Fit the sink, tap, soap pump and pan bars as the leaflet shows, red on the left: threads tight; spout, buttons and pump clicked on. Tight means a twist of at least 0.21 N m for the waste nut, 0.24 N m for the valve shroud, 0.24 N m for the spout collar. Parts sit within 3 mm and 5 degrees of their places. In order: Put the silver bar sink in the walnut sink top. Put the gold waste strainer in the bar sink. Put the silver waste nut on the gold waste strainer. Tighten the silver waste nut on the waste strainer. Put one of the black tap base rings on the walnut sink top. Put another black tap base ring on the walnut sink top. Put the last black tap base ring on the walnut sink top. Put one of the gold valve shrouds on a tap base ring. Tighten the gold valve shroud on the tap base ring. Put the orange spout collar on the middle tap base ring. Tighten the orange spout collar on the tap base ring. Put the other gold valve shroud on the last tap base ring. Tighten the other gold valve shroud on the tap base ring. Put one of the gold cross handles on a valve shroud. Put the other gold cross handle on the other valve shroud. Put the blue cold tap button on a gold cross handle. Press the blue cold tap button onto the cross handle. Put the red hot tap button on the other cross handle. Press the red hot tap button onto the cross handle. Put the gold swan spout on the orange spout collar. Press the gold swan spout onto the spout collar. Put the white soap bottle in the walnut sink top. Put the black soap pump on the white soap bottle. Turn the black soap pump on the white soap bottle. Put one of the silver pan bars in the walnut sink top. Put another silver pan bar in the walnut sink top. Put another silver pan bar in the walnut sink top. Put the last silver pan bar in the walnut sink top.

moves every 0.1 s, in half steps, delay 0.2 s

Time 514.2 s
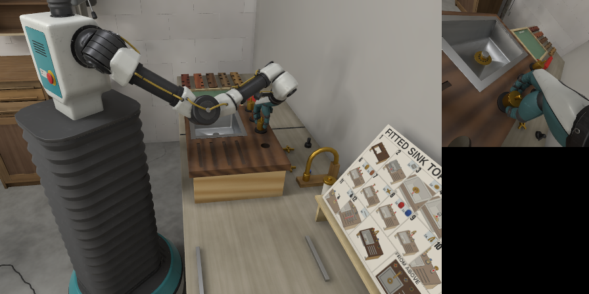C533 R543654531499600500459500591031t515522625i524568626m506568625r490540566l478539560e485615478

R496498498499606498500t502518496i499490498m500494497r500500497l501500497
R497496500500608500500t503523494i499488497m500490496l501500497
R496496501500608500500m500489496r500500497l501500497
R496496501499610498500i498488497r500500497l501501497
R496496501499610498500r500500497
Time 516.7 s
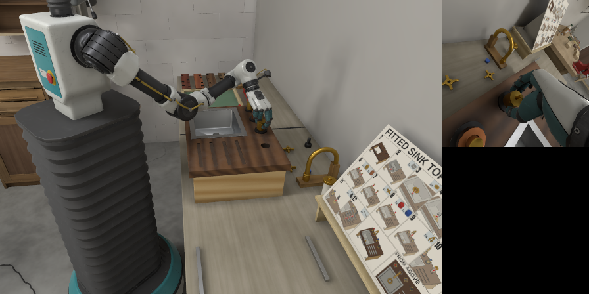C533 R543654531499600500554500416031t514523625i524569626m506569626r490542556l478541551e464625508

R496494498500392500500i500502500r500500501l500500501
R496496498502392499500i500501500r500500503l500500503
R497498500502392499500t500501500r500499503l500499503
R498496501503390500500t501501500i500499500r500498506l501498505
R497496500501390502500l501498504
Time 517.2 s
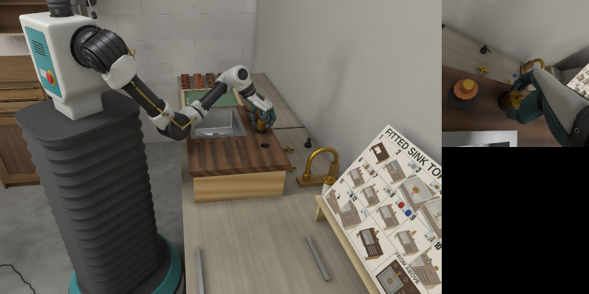C533 R543654531499600499599501489038t514520625i524573626m506573626r490542557l478541552e459636489

R497496500501390502500r500499505l500500503
R497496500501392502500t500501500r500500502l500500502
R497496500503390500500r500500502
R497496500503392500500
R500496500502392503500l501500501
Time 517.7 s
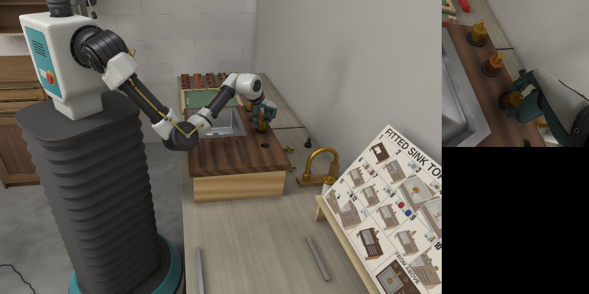C533 R543654531499600499568502574037t515520625i524572626m506573626r490540565l478540558e469631466

R500496500502392503500
R500496500501390502500
R498496501501398502500
R496494501501432502500
R496494501500470500500
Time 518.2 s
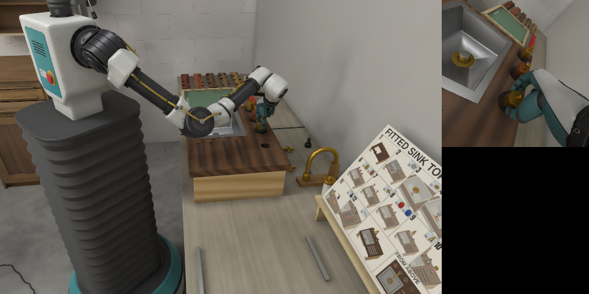C533 R543654531499600499482501598036t515521625i524572626m506573626r490540566l479539559e482619471

hold
hold
R496496498
R497496500500502500500t500506500i500493500m500494500
R496498501500504500500
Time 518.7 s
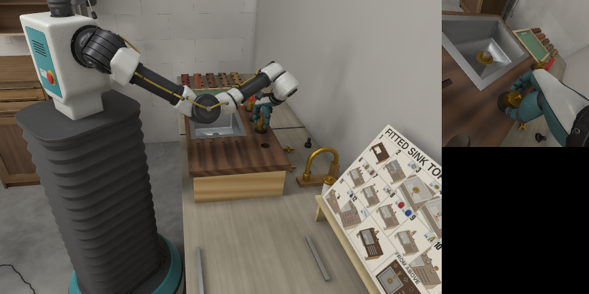C533 R543654531499600499453500588037t515521625i524572626m506573626r490540566l479539559e485614480

R497496500500514500500t500501500i500493500m500494500
R496496498500528500500t500505499i499496499m500498499
R496498498499552498500t501514497i499494498m500495498r500500498l500500499
R498498497499580498500t502522494i498491497m500492496r500500497l500500497
R497498500499600498500t503522494i498489497m500490496
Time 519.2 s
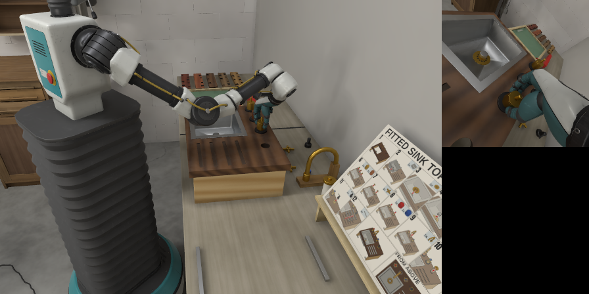C533 R543654531499600499462500592031t515522625i524567626m506568626r490540566l479539559e484615477

R497496500502608499500r500500497l501501498
R497496500500610497500r500500497l501501498
R496496501499610498500l501501498
R497496502499610498500r500500497l500500498
R498496501500610500500
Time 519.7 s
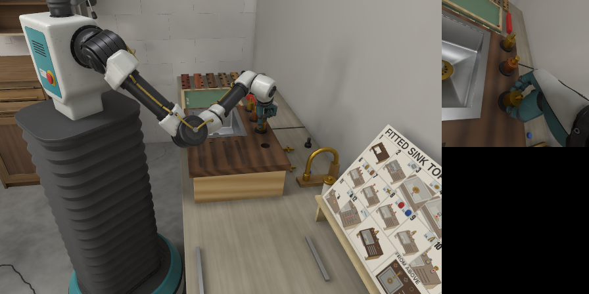C533 R543654531499600500540501592028t515525624i524567626m507569625r490540562l479540556e474627462

R497496500500610500500r500501497l500500498
R497496500497610500500
R497496500496610501500
R497496500496610501500t503520494r500501499l500501498
R497496500497610500500
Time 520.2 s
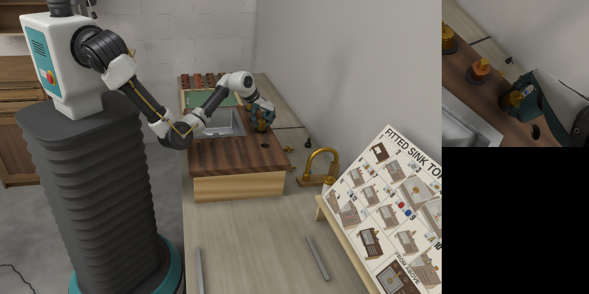C533 R543654531499600501597501523028t515525624i524567626m507568625r490541558l478541553e461637479

R497496500497610500500
R497496500497608500500r500501499
R496496501497610500500
R496494501497586500500
R496494501499548498500
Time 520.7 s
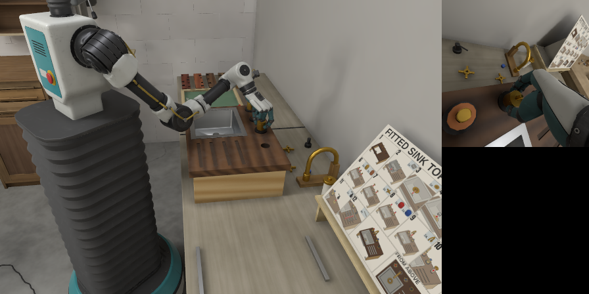C533 R543654531499600500577501436028t515525624i524567626m507568625r490542557l478542551e461630503

hold
hold
hold
R497496500500498500500t503515496i499491497m499492497
R497496500500494500500t501505499i500497499m500497499
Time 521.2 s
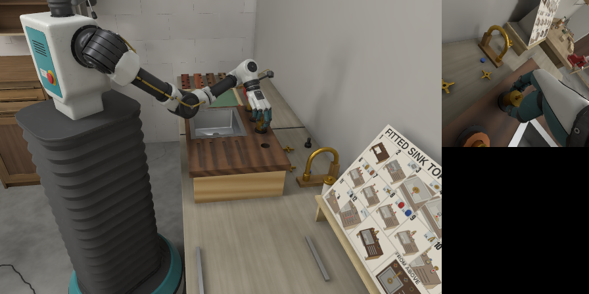C533 R543654531500600499546500411028t515525624i524567626m507568625r490542556l478542551e465623510

R497496500501480502500t500499500i500501500m500501500
R497496500501460502500t500497500i499503500m501503500
R497496500500432500500t499497500i499503500m500504500
R497496500500408500500
R497496500502394499500i500501500m500501500
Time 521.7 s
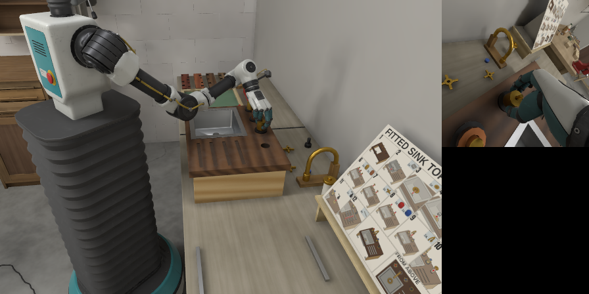C533 R543654531499600500557501418032t516523624i524570626m506570625r490542556l478542551e464625508

R497496500503392500500i500503500r500499501l500499501
R496496498500392500500i500502500r500497503
R497496500500390500500i500501500r500498506l500499504
R497496500503390500500t500501500i500499500l501499504
R497496500503390500500l501499506
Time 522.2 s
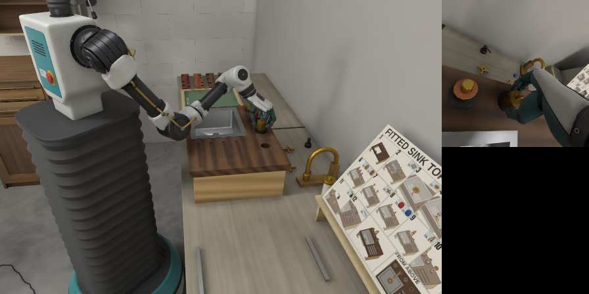C533 R543654531499600499599501489037t515521624i524573626m507573625r490541557l478541551e459636489

R497496500501390502500r500500502
R498496501501390502500r500500502l500499504
R498496501501392502500r500500502l500500502
R497496500504392502500r500500502
R497496500502392503500r500500502
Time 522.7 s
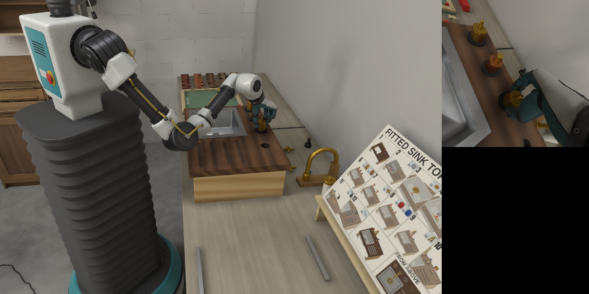C533 R543654531499600498568502574036t515522624i524572626m507573625r490540563l479539558e469631466

R499496498502392503500
R500496500501390502500
R498496501503398500500
R497494502503432500500
R496494501500470500500
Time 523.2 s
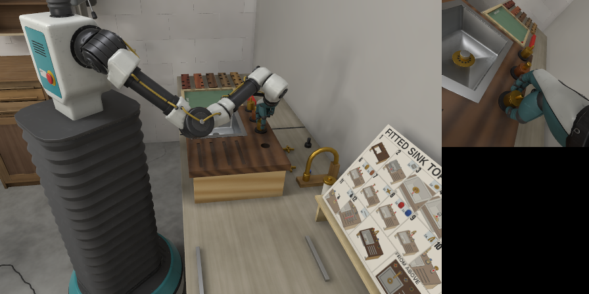C533 R543654530499600499482501598036t515522624i524572626m507573625r490540566l479539560e482619471

hold
hold
R497496500500500500500
R497496500
hold
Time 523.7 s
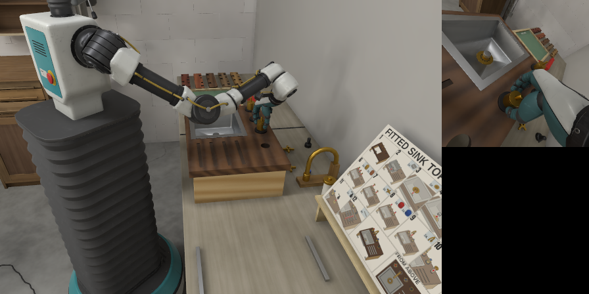C533 R543654531499600499453500589036t515521624i524572626m507573625r490540566l479539560e485614480

R497496500500502500500t500510500i500494500m500495500
hold
R497496500500512500500t500499500i500493500m500495500
R496496501500528500500t500505499i500496499m500498499
R497498500499554498500t501513497i499494498m499495498r500501498l500500498
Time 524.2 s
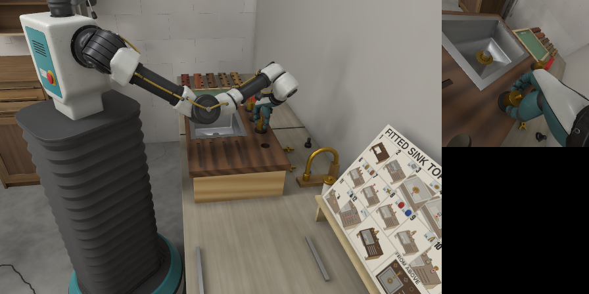C533 R543654531499600499454500589030t515524625i524569626m507570626r490540566l479539560e485614480

R499498498499582498500t503522494i499492497m499492497r500500497l501500497
R497496500499600498500t503523493i498490497
R496496501502608499500i498488497m500491497r500500497l501501497
R497496502502610499500t503521494r500500497
R497496502500608500500r500500497l500500498
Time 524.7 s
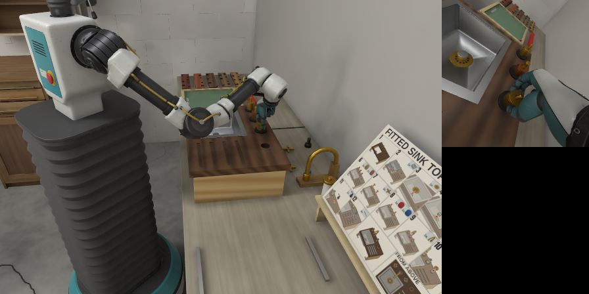C533 R543654530499600499504501600028t514526624i524568626m506568625r490540563l479539557e479622466

R497496502499608498500r500500497l500500498
R497496502499610498500
R497496502497612500500r500501497l500501498
R500496503498610501500
R498496501497610500500
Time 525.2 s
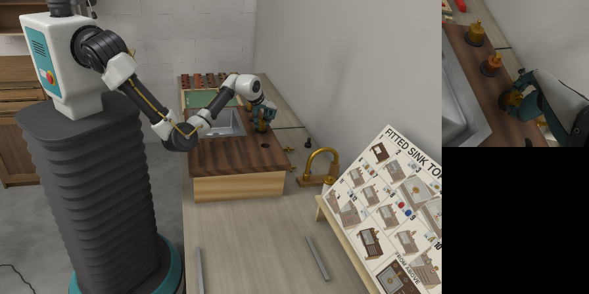C533 R543654530499600500582500557027t514526624i524568626m506568625r491540559l479540553e465634469

R498496501497610500500t504521494r499501499l500501499
R498496501496610501500
R498496501497610502500
R498496501498610501500r500502499l500500499
R498496501497610500500
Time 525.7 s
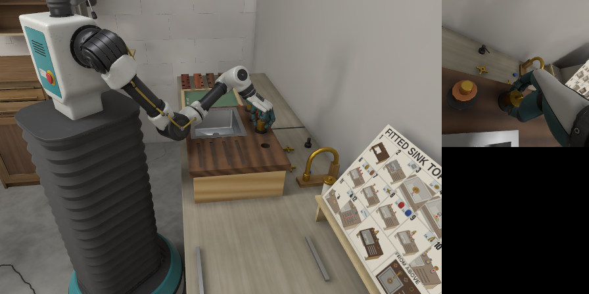C533 R543654531499600500595501468027t514525624i524568626m506568625r490542557l478542552e459635494

R497494500497588500500
R497494500498548501500
hold
hold
hold
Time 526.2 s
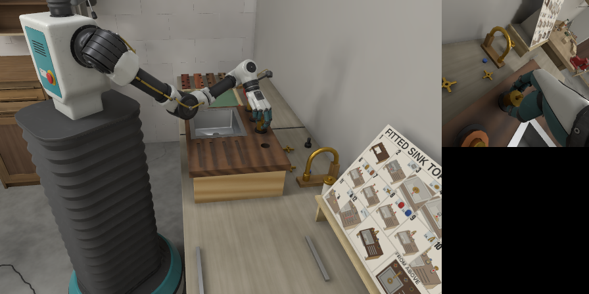C533 R543654531500600500547500412027t514525624i524567626m506568625r490543556l478542551e465623509

Rt502511498i499494499m500496499
R497496500498494501500t499500500i500499500m500500501
R497496500498480501500t500498500i500502500m500502500
R496496501500460503500t500497500i500504500m500504500
R496498501501432502500t500497499m500504499
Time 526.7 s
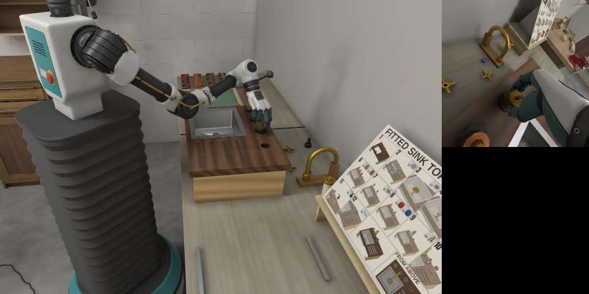C533 R543654531500600500547500412029t514524625i524568626m506569626r490543556l478542551e465623509

R496498501501408502500i500503500
R496498498500394500500t500499500m500500499r500498502l500499502
R497494500500392500500t501500500m500499500r500499504l500499503
R497496500500392500500t501501500r500498507l501498506
R498496501501392502500t501501500l500500504
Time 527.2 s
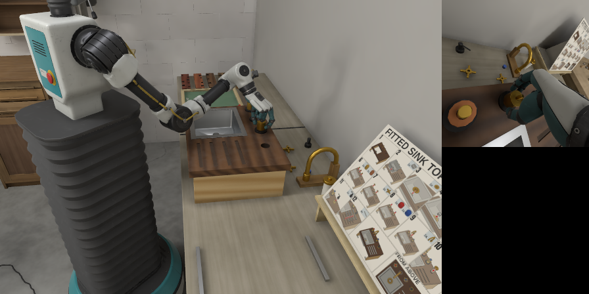C533 R543654531499600500589501454037t513520624i524572626m506573625r490543556l478541551e459633498

R497498500501390502500r500500504l500500502
R497496500503390500500i499500499r500500502l500500502
R496496501503392500500r500500502
R496496501501392502500
R497498500502392503500r500499501l501500501
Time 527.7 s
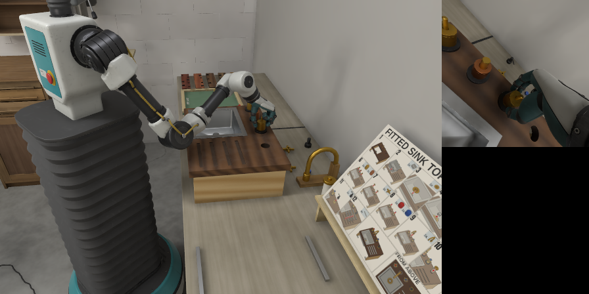C533 R543654531499600499590501544036t514521624i524572626m506572625r490541564l478540557e463636474

R499498498502392503500r500499501
R500496500502392503500l500500501
R500494500501392502500l500499501
R498494501501392502500
R498496501501398502500
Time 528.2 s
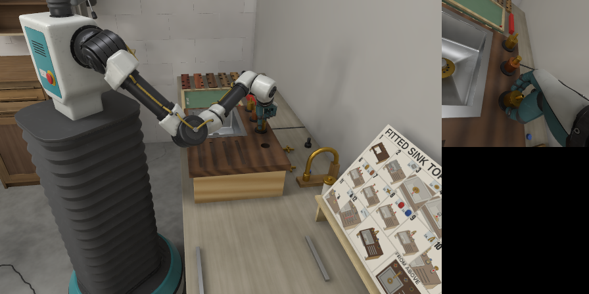C533 R543655531500600499528501596036t515521624i523573625m506572625r490540566l479540558e477624464

R496496501503432500500
R496494501501470502500
R495496496500494500500
R496494498
hold
